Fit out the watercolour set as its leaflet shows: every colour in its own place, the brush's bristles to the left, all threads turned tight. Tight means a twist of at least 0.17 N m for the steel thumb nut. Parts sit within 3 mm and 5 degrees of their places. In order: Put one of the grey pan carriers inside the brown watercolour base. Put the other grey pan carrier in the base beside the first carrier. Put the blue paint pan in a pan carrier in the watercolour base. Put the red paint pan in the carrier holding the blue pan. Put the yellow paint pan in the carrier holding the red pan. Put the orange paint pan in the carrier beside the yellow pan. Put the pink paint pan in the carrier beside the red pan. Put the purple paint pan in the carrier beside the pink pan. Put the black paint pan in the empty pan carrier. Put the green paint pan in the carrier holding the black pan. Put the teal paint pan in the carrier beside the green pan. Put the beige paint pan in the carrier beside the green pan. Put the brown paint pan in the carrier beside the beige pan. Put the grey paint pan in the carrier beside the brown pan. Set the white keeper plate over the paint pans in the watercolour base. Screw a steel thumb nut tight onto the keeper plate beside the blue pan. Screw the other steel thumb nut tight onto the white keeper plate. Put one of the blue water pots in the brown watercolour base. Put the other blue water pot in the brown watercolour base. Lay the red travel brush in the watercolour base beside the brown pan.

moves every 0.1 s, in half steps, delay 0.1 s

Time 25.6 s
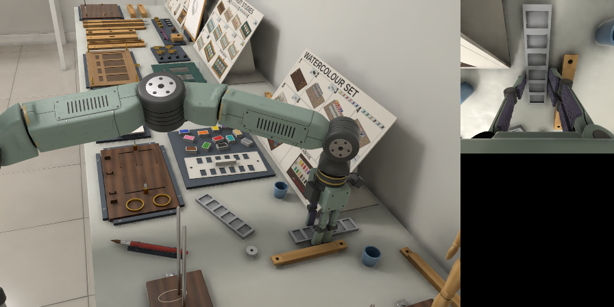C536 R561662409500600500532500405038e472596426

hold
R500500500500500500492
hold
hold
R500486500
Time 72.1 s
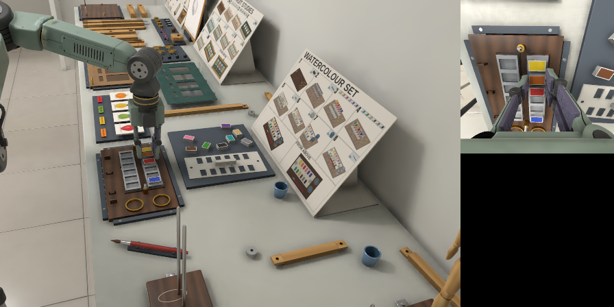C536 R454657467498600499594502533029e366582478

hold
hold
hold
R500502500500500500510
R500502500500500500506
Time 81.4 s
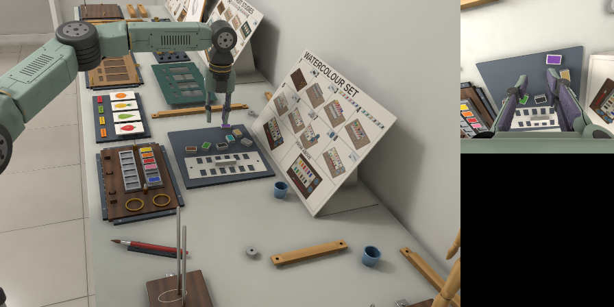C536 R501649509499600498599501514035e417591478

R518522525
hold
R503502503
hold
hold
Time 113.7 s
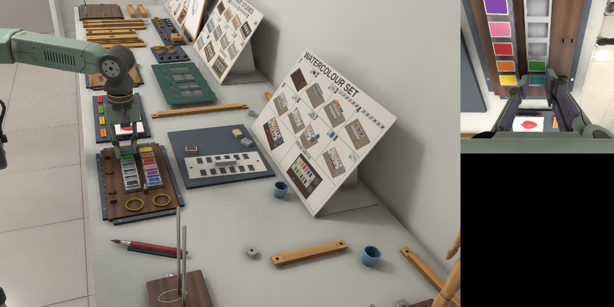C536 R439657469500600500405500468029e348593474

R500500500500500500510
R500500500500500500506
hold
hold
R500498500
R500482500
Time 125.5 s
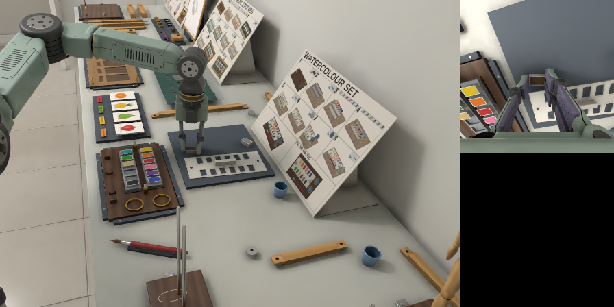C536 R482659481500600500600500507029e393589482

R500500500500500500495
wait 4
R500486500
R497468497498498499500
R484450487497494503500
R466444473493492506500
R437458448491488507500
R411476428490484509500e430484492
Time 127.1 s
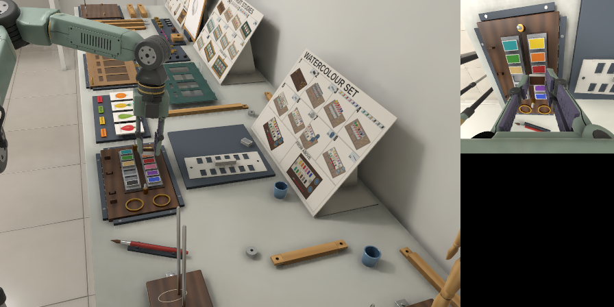C536 R454648458492599488596511525029e369581478

R468528473491494505500
R489520489
R497508497
hold
hold
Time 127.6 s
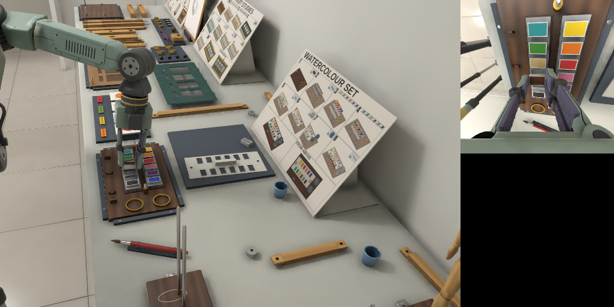C536 R445652451489598482594516529029e364582477

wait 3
R500508500
R500516500
R500516500
R502510501503500499500
R501506503506500496500
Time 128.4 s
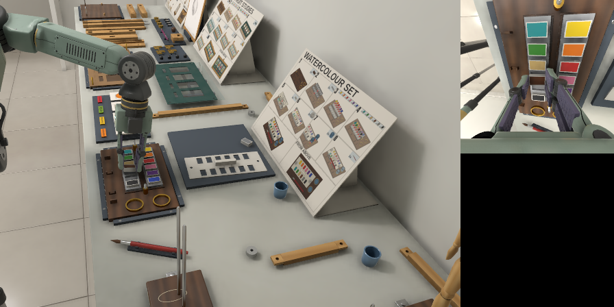C536 R446655451489598482594516529029e364583477

R499504502510500496500
R498504499516498492500
R500504496522498490500
R499504497518500493500
R499504497513500495500
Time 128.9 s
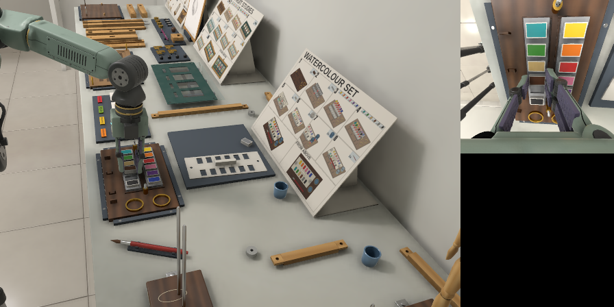C536 R445656451496600495595505531029e362581476

R498504499509500495500
R498504499505500493500
hold
hold
hold
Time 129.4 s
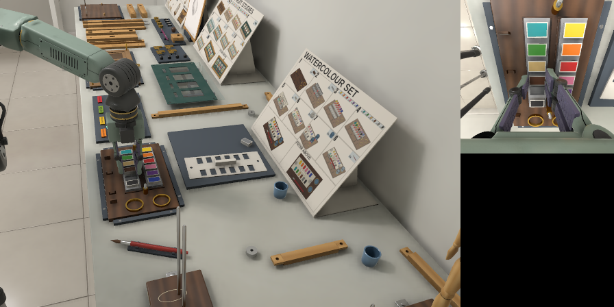C536 R445657450500600500595500531029e360579475

R500500500500500500510
R500500500500500500506
hold
hold
R500490500
R500472500
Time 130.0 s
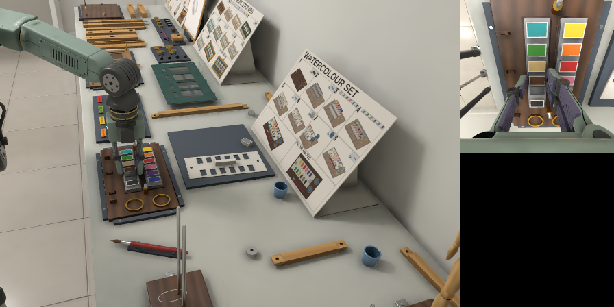C536 R445657450500600500595500531035e360579475

R511460509500506500500e505492498
R538462523500516500500e528500510
R568474539500526500500e558508522
R594488555499536502500
R607498565500542500500
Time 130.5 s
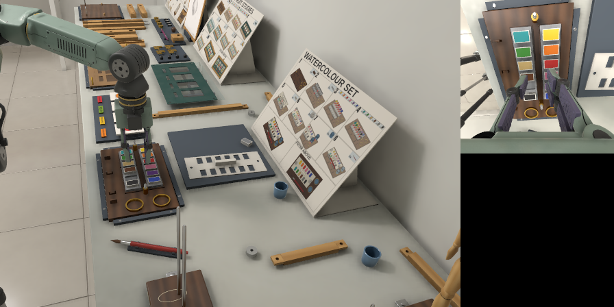C536 R452649455500600500598500521035e365578476

R613502567500544500500
R613500567503544499500
R614500565503544499500
R613500567503544499500
R613502567501544498500
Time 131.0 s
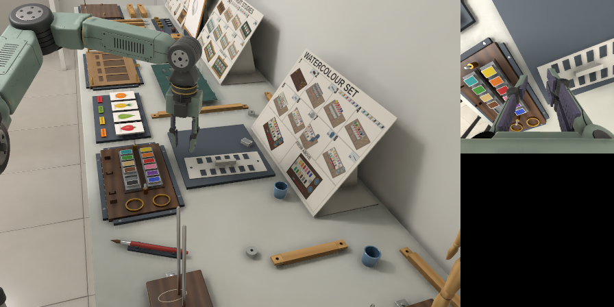C536 R481649471499600499599501483035e392584481

R613502567501544498500
R613502567503544497500
R609502565503544497500
R604508561503540497500
R583514550503532499500
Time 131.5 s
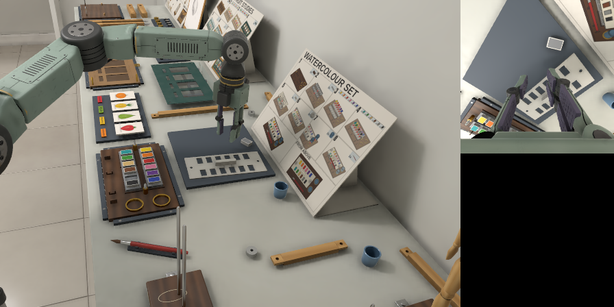C536 R510649488499600499584500446035e421591476

R552522531503522499500
R525520517503512497500
hold
R501504503
hold
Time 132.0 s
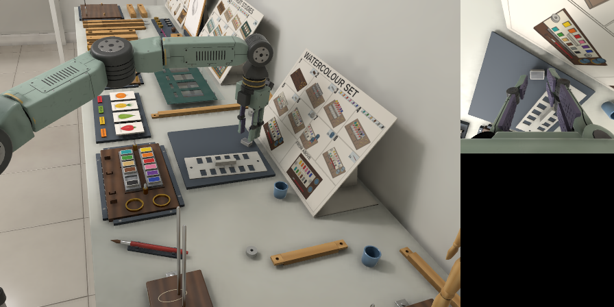C536 R523653495500600500574500432035e437595469

hold
hold
hold
R500510500
R502522501
R502528501
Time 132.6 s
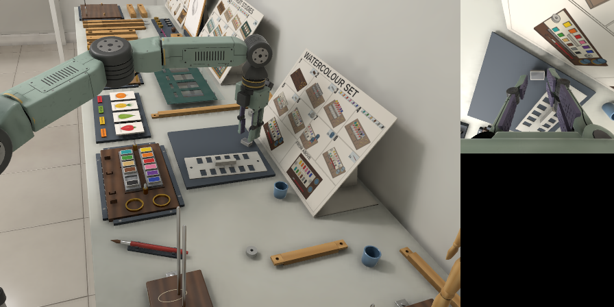C536 R523653495500600500574500433035e436596470

R500524500
R500514500
R499506502
R500502500
hold
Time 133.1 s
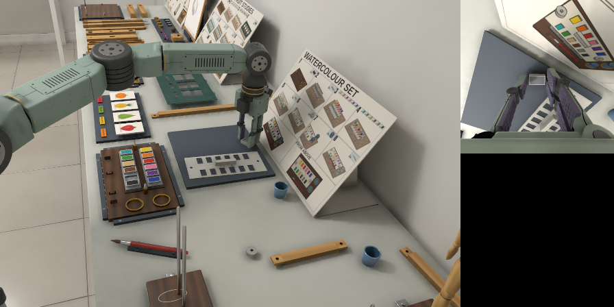C536 R523658495500600500574500433035e436598470

R500502500500500500489
hold
hold
hold
hold
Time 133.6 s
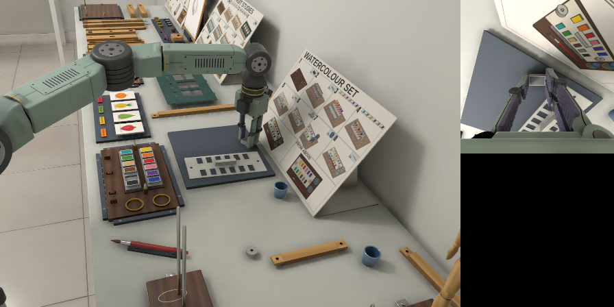C536 R523659495500600500574500433029e436598470

hold
R500500500500500500495
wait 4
R500484500
R496468498500498500500
R481450488499490502500
R461442473500478504500
R431456453500468506500
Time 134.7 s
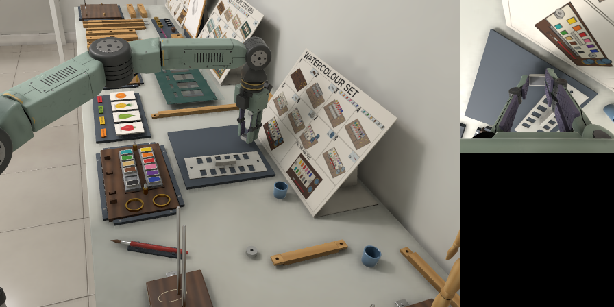C536 R522653494500600500576500435029e435595471

R403476436497460507500
R388494425494456508500e396480536
R387498422494458510500e404486527
R387500422494458510500
R387500422494456510500
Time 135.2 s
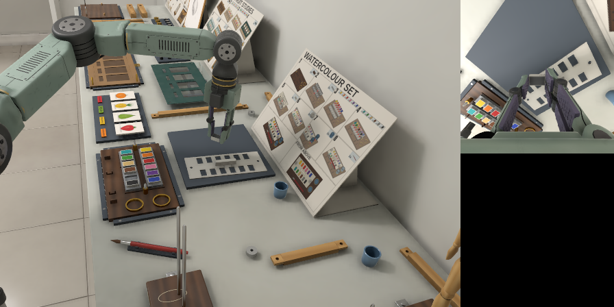C536 R498647479494600498593505463029e411587479

R387500422492456510500
R385500422492456510500
R385500422490456509500
R391502424490458509500
R395508425491458507500
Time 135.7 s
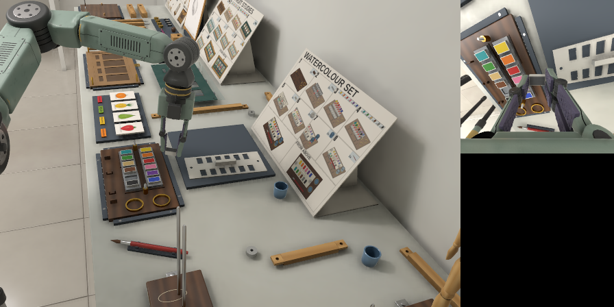C536 R468647459490599491599510501029e386582480

R406514434491462505500
R431522452494472504500e437506489
R465526475494484504500
R488522488
hold
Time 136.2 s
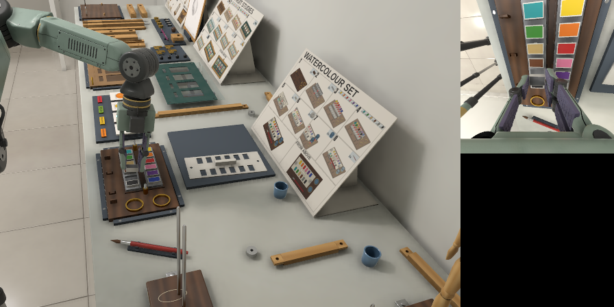C536 R448651445490598483595515528029e367581478

R498500499
hold
hold
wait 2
R502508501
R502516501
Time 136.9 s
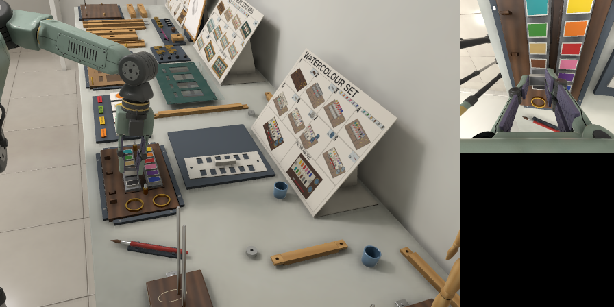C536 R448652445489598482595516528029e367581478

R500518500
R500512500503498499500
R500506500506498496500
R499504502511498494500
R498502499516500492500
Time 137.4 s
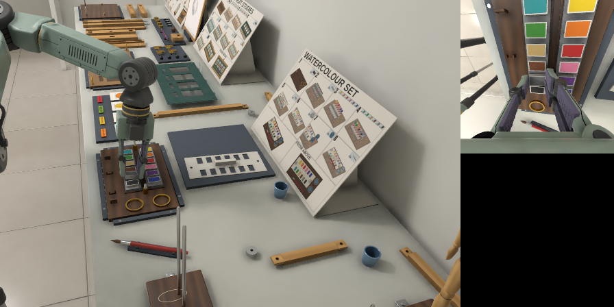C536 R448655445490598483595514529029e367582478

R499504497521500491500
R499504497518500493500e497492497
R499506497513500495500e499508502
R498506499507498494500e490522504
R498504499504498495500e487524505
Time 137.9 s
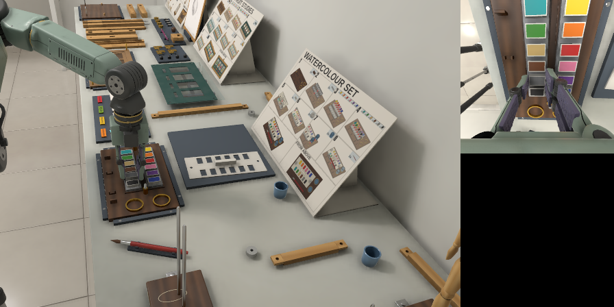C536 R448656444497600498595503531029e366579477

R498502499502500496500e490518502
Re497506501
hold
hold
R500500500500500500510
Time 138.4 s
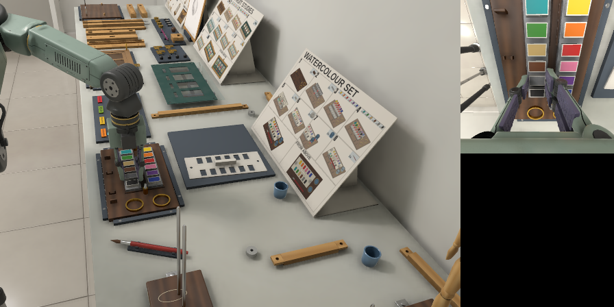C536 R447657444500600500595500531029e364583477

R500500500500500500506
hold
hold
R500490500
R500472500
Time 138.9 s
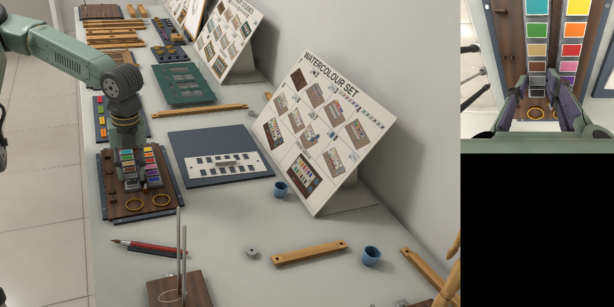C536 R447657444500600500595500531035e364583477

R513460505500510500500
R535462515500528500500
R562474524500550500500
R585488531500568500500
R596498536502576501491
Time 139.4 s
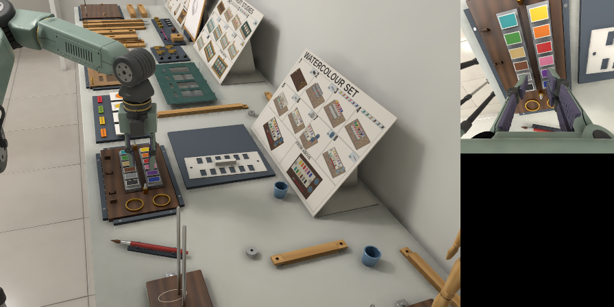C536 R456649447500600500600500507035e370581478

R605500540502580501500
R604500542501580498500
R600502540501578498500
R599502539501578498500e586528501
R601500538501578498500e588528496
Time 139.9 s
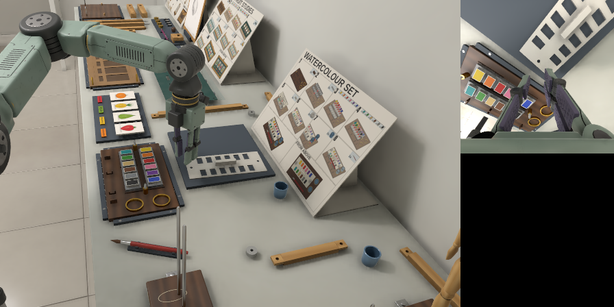C536 R483649457499600499580500440026e394588482

R599502537501578498500e586526491
R592506534503574499500
R575512529503560497500
R548520520503538497500
R524518510501520498500
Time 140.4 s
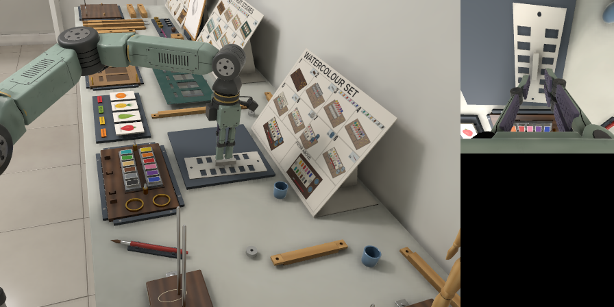C536 R505650466499600500530500405026e416594479

R509510504
hold
hold
R500500500
hold
hold
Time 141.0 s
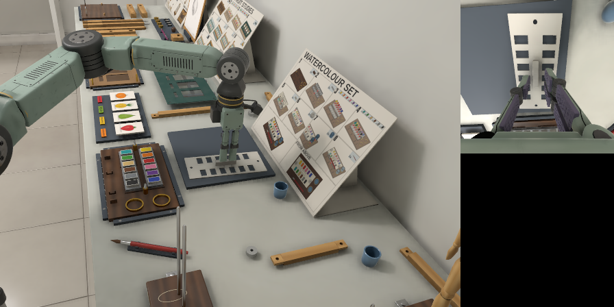C536 R507652466500600500524500403026e418595478

R500512504
R501524507500498500500
R501530507
R499528502
R500522500
R500512500
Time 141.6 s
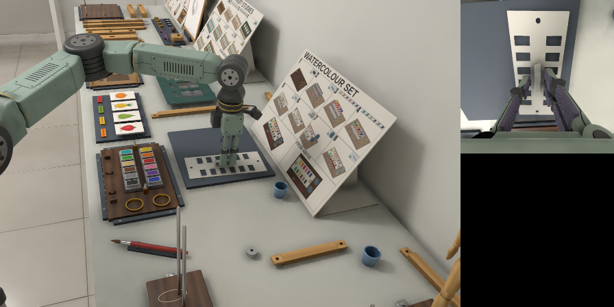C536 R507657467500600500525500403026e418598479

R500504500
hold
hold
R500500500500500500480
hold
hold
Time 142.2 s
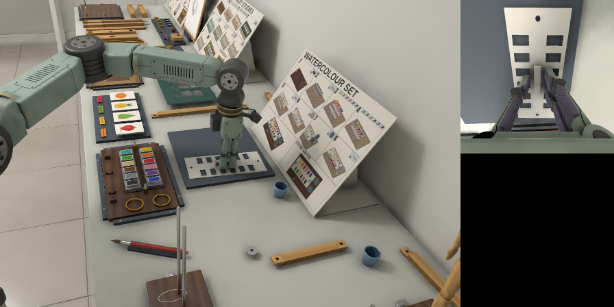C536 R507659467500600500525500403026e418599479

hold
hold
hold
hold
hold
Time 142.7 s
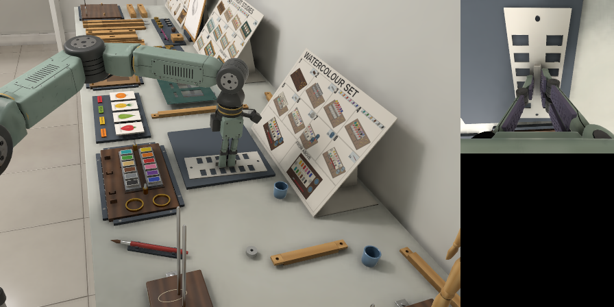C536 R507659467500600500525500403011e418599479

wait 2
R500486500
R498470499500496500500
R488452497500480500500
R470446494500462500500
R442456489500442500500
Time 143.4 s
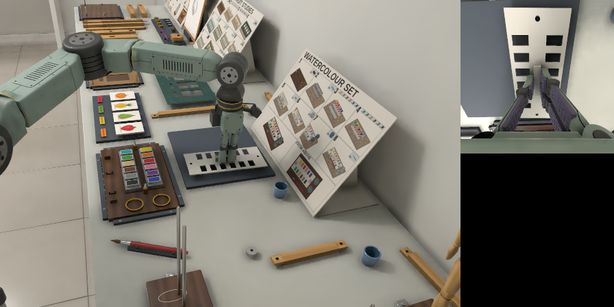C536 R507654467500600500530500405011e417596479

R416474482500428500500
R403490479500420500500
R399498477499418502500
R399500477497418501500e407486504
R399500477497420501500
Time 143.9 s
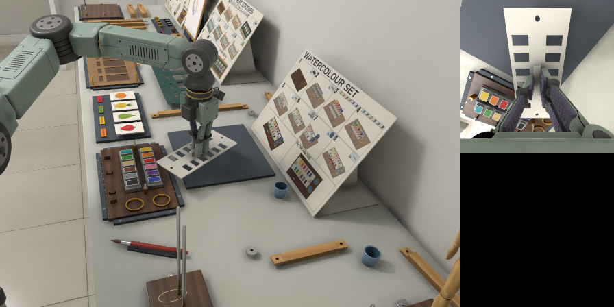C536 R486648463501600501581500441011e397588482

R399500477497420501500
R401500478497420501500
R407500478497424501500
R415502480497432501500
R436504486499452502500
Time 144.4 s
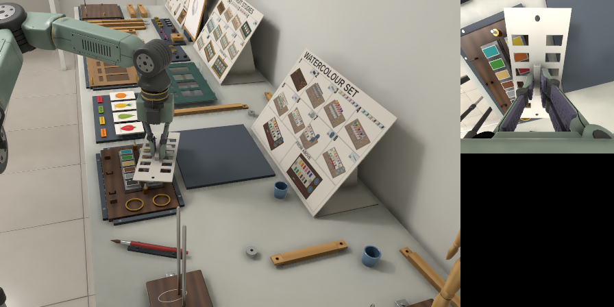C536 R460647458501600500600499508011e372583479

R460506492499472502500
R482506497499488502500
hold
hold
hold
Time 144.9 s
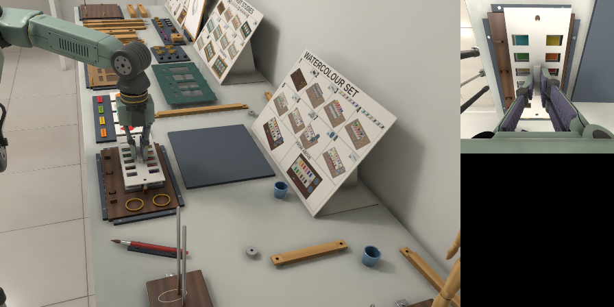C536 R451649456500600500594500533011e363581476

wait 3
R498502499
R498506499
R501510498
R501512498
R500512500
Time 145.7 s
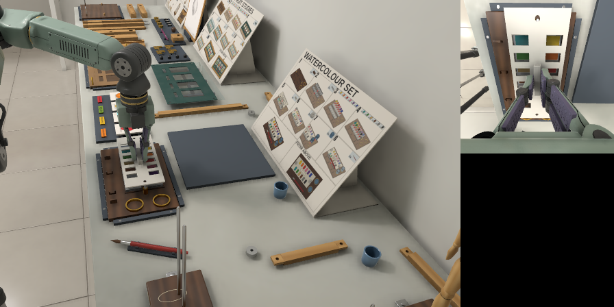C536 R451650455500600500595500532011e363581477

R500510500
R500510500
R500510500e500512504
R500510500
R500512500
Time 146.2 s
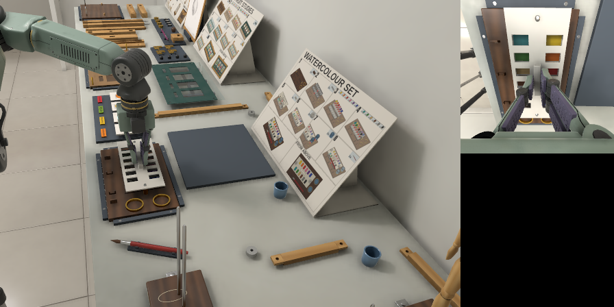C536 R451653455500600500595500532011e363583477

hold
R500504500
hold
R500500500
R500500500500500500512
hold
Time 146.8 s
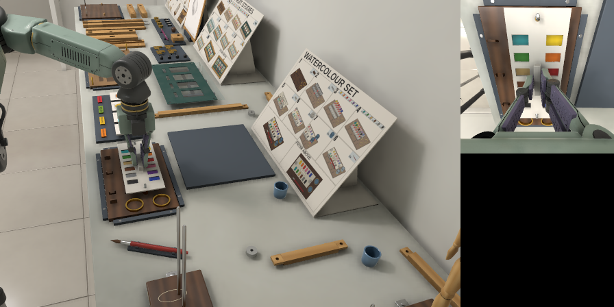C536 R451654455500600500595500532011e363584478

hold
hold
hold
R500486500
R500468500
